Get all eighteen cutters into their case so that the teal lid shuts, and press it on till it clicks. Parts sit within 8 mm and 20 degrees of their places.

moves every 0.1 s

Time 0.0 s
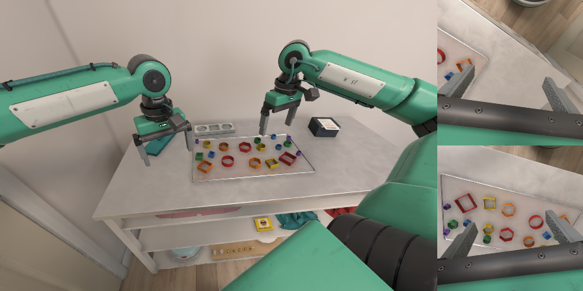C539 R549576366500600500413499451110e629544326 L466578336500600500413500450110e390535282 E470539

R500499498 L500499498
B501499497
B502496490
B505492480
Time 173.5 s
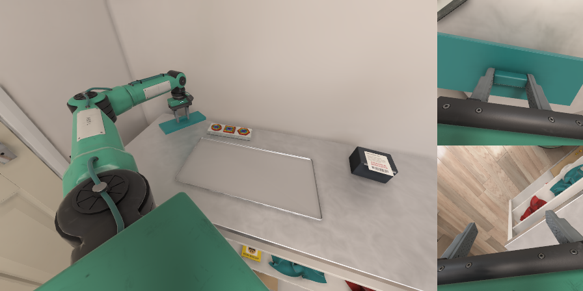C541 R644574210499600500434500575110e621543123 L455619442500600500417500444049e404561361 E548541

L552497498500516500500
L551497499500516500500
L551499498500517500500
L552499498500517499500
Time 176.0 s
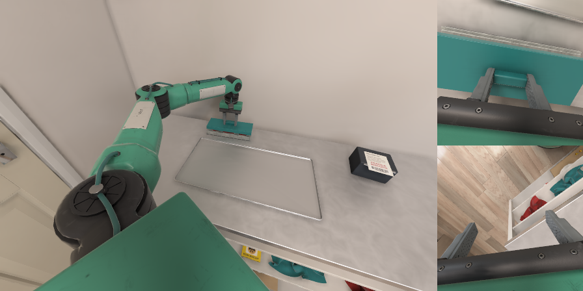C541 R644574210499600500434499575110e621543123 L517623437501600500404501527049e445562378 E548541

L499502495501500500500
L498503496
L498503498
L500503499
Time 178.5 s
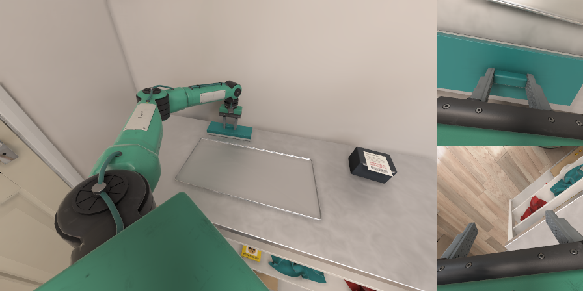C541 R644574210499600501434499575110e621543124 L517628437501600501404501527049e445564379 E548541

L499516499
L499518499
L500518499
hold
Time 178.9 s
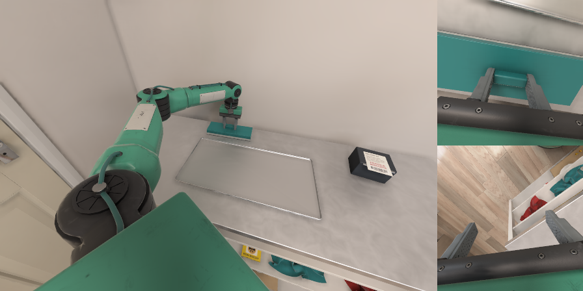C541 R645574210499600501434499575110e621543125 L517629438501600501404501527049e445564379 E548541

hold
L500509499
L500502499499500500517
L500500499
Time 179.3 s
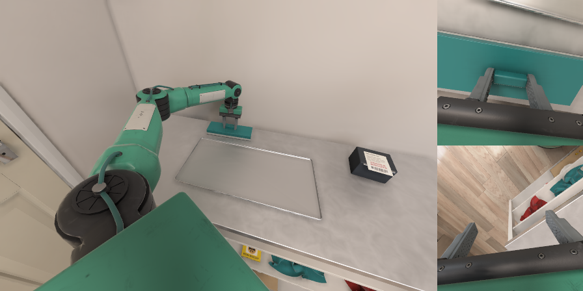C541 R645574210499600500434499575110e621543124 L518628437501600501404501527063e445564378 E548541

hold
hold
L497499500
L498491500
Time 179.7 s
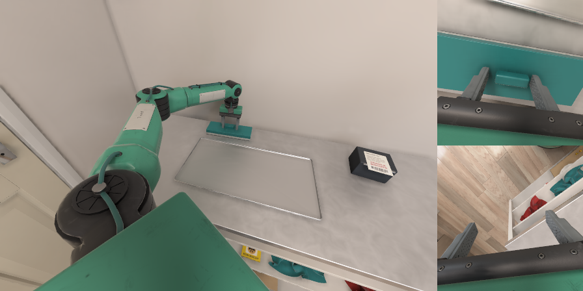C541 R644574210499600500434499575110e621543123 L517628437501600500404501527066e444564378 E548541

L499479500
L500466499
L500458499
L500454499e503483500
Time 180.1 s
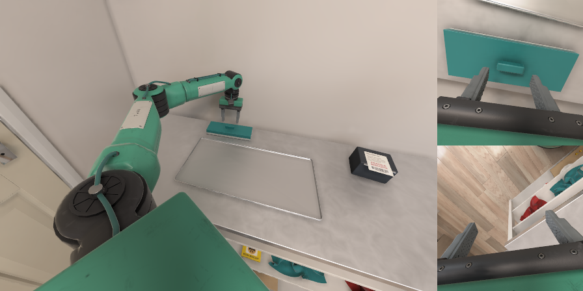C541 R644574210499600500434499575110e621543123 L517615437501600500404501527066e443560378 E548541

L499456499e505482501
L500464499
L500474499
L499486500
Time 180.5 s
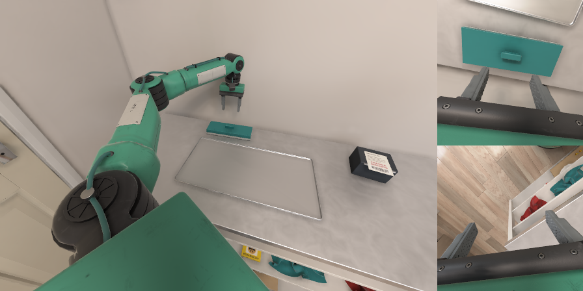C541 R644574210499600500434499575110e621543123 L517599436501600500404501527066e444554378 E548541

L498496500
hold
hold
hold
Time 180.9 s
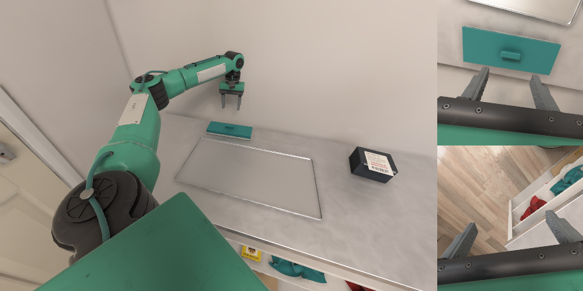C541 R644574210499600500434499575110e621543123 L517598437501600500404501527066e444554377 E548541

hold
hold
L500499499
hold
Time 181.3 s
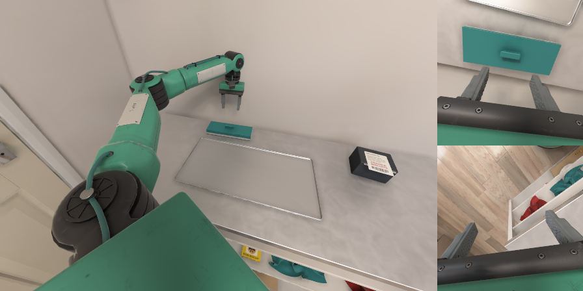C541 R644574210499600500434499575110e621543123 L517598437501600500404501527066e444554378 E548541

hold
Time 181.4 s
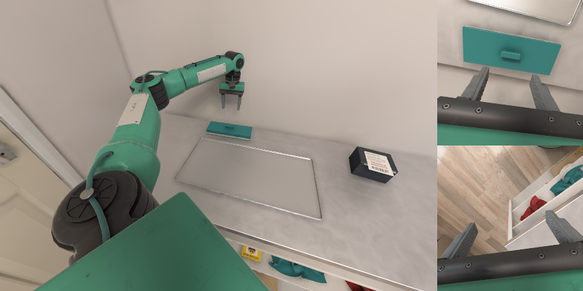C541 R644574210499600500434499575110e621543123 L517598437501600500404501527066e444554378 E548541

L499499499
done
